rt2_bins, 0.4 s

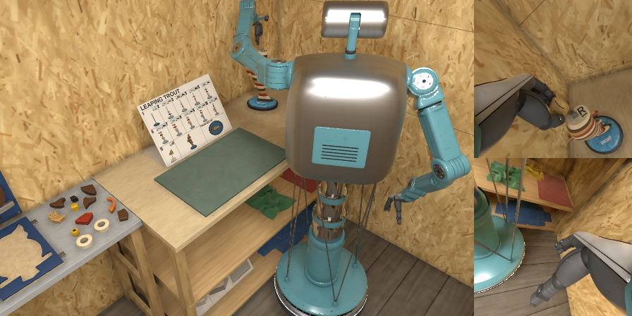R 100 -281 638, -28 3 -96, 91 34 -25, 96, tips 15 -12 123, 21 106 124, 4 106 125. L 638 429 1212, -1 -7 -100, -100 0 1, 25, tips 15 -26 124, 21 -66 125, 4 -66 125. Base. Camera -1265 53 1950, 77 21 -61, 23 -97 -5

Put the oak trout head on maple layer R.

0 128 128 128 128 128 128 0 128 128 128 128 128 128 128 128 128 119 112 125 128 128 125 227 128 128 128 128 128 128 128 128 128 128 128 128
